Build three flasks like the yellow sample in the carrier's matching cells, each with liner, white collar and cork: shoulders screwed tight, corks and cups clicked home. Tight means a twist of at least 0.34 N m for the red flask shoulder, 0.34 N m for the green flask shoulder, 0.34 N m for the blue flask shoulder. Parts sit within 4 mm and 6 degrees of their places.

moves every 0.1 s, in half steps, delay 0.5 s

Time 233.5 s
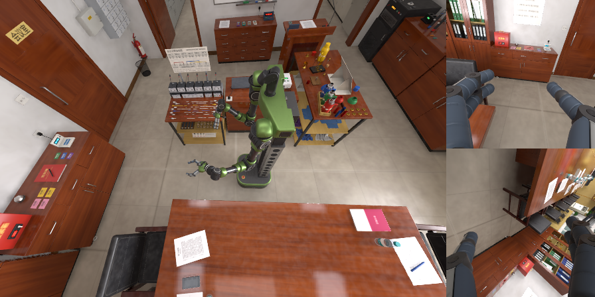C562 R446803467471560426525430433126t500425646i512574647m488574647e535810487 L401775349401517497498501600078t500548645i512453646m488453646e522809368

B568501500
B569501499
B569501499
B570501499
B570502500
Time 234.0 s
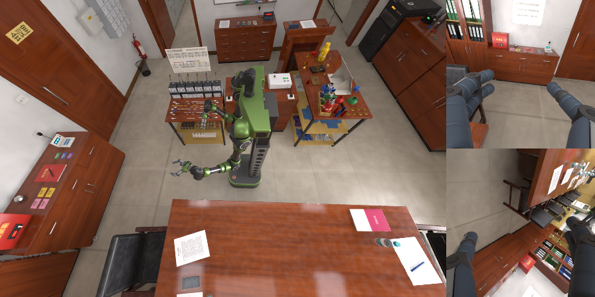C562 R414803468471560426525430433126t500425646i512574647m488574647e502810488 L368775350401517498498501600078t500548645i512453646m488453646e489809369

B570502500
B570501500
B570501499
B569501499
B568501499
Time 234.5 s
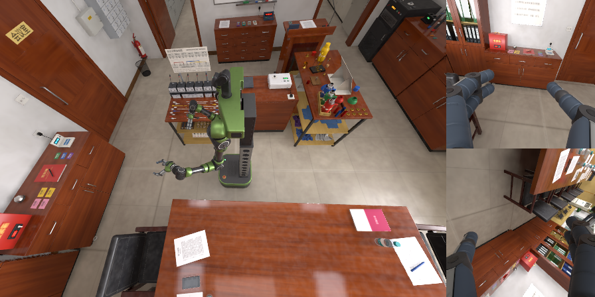C562 R379803470471560426525430433126t500425646i512574647m488574647e467810490 L333775351401517498498501600078t500548645i512453646m488453646e454809371

B567501500
B566501500
B565501500
B564501500
B563501500
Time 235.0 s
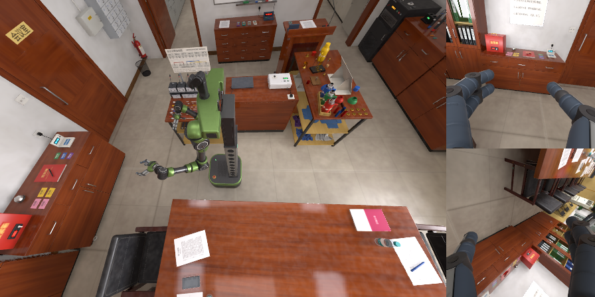C562 R343803471470560426525430433126t500425646i512574647m488574647e432810491 L297775353401517498498501600078t500548645i512453646m488453646e418809372

B561501499
B559501499
B557501500
B555501500
B553501500
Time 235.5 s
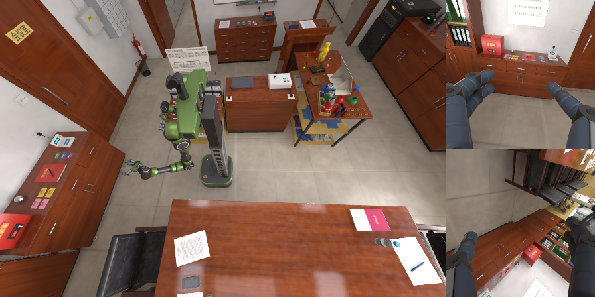C562 R309803472470560426525430433126t500425646i512574647m488574647e398810492 L263775354401516498498501600078t500548645i512453646m488453646e385809373

B550501499
B548501500
B545501500
B543501500
B539501499
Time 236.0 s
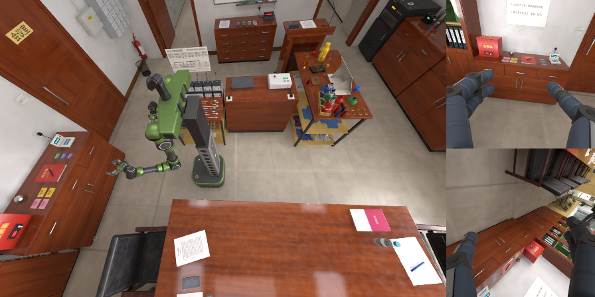C562 R279803474470560426525430433126t500425646i512574647m488574647e368810494 L233775356401517498498501600078t500548645i512453646m488453646e355809374

B537501499
B534500500
B531500500
B527500500
B524501500
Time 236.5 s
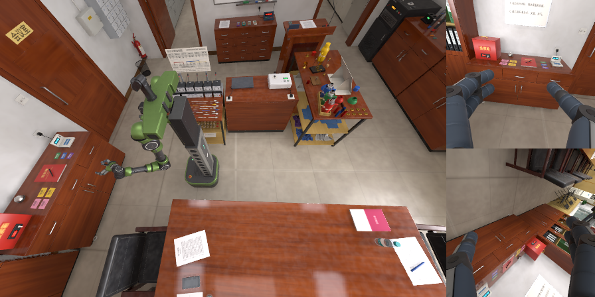C562 R255803475470560426525430433126t500425646i512574647m488574647e344810494 L209775357401517498498501600078t500548645i512453646m488453646e330809375

B521500500
B517500500
B514500500
B511501500
B508500500
